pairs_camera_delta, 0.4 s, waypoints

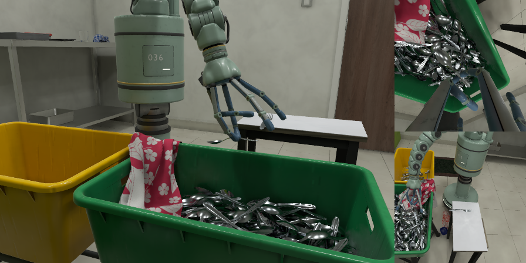R 101 11 765, 27 96 7, 86 -21 -46, 182, tips 0 50 141, 8 -3 193, 76 104 177, -76 104 177, -7 -2 192. Camera 853, 1 -96 -26

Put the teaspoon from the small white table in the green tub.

position x=-9 y=+31 z=-6 rotation rx=-0.8 ry=+0.3 rz=-0.2 grip=-1 thumb thumb_x=+0 thumb_y=+0 thumb_z=+0 index index_x=-8 index_y=+3 index_z=-3 middle middle_x=-1 middle_y=+0 middle_z=+1 ring ring_x=+1 ring_y=+0 ring_z=+1 little little_x=+7 little_y=+3 little_z=-3
